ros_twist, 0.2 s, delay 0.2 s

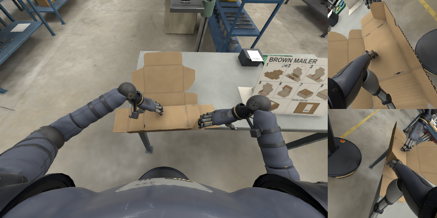R 365 -264 846, -3 -14 -99, 13 98 -14, 96, tips 15 -37 106, 21 130 107, 4 130 108, -12 131 105, -31 125 84. L 448 97 822, -5 26 -97, -25 93 26, 96, tips 16 37 107, 21 -129 107, 4 -130 108, -13 -131 104, -31 -125 83. Base. Head 0 59. Camera 117 0 1439, 52 0 -85, 0 -100 0

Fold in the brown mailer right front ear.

right_twist: {linear: {x: 0.083, y: 0.099, z: 0.030}, angular: {x: -0.26, y: 0.01, z: 0.22}}
right_gripper: {position: 0.096}
right_thumb: {thumb_x: 0.000, thumb_y: 0.000, thumb_z: 0.000}
right_index: {index_x: 0.000, index_y: 0.000, index_z: 0.000}
right_middle: {middle_x: 0.000, middle_y: 0.000, middle_z: 0.000}
right_ring: {ring_x: 0.000, ring_y: 0.000, ring_z: 0.000}
right_little: {little_x: 0.000, little_y: 0.000, little_z: 0.000}
left_twist: {linear: {x: 0.000, y: 0.000, z: 0.000}, angular: {x: 0.00, y: 0.00, z: 0.00}}
left_gripper: {position: 0.096}
left_thumb: {thumb_x: 0.000, thumb_y: 0.000, thumb_z: 0.000}
left_index: {index_x: 0.000, index_y: 0.000, index_z: 0.000}
left_middle: {middle_x: 0.000, middle_y: 0.000, middle_z: 0.000}
left_ring: {ring_x: 0.000, ring_y: 0.000, ring_z: 0.000}
left_little: {little_x: 0.000, little_y: 0.000, little_z: 0.000}
cmd_vel: {linear: {x: 0.000, y: 0.000}, angular: {z: 0.00}}
head: {pan: 0.00, tilt: 0.00}
